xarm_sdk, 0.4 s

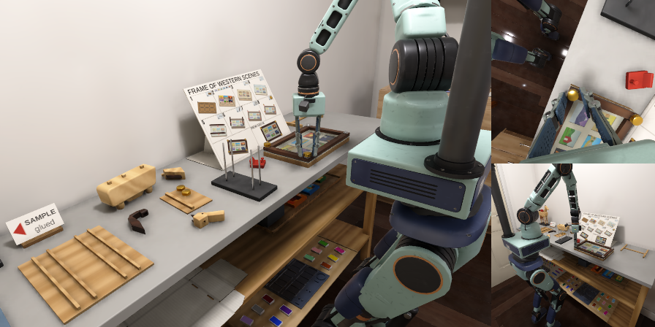R 367 -116 62, 0 0 -100, 78 62 0, 34. Base. Camera -167 747 477, 63 -66 -41, -74 -66 -6
arm.set_servo_cartesian([366.8, -116.1, 61.6, -180.0, 0.1, 128.6])
arm.set_gripper_position(207)
base.move(0.0, 0.0, 0.0)

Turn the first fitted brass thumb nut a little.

arm.set_servo_cartesian([374.8, -116.4, 84.4, -180.0, 0.2, 120.5])
arm.set_gripper_position(226)
base.move(0.0, 0.2, 0.0)
